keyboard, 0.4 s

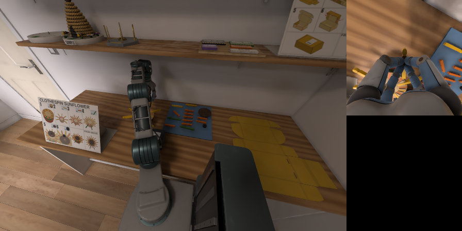R -179 543 756, 2 100 1, 81 -1 -58, 7, tips 0 -13 158, 14 0 159, 0 13 158, -14 0 158. Base. Head -78 44. Camera 675, 0 69 72, 100 0 0

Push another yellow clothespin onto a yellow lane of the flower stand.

> d9 f20 s3 k1 e26 x7
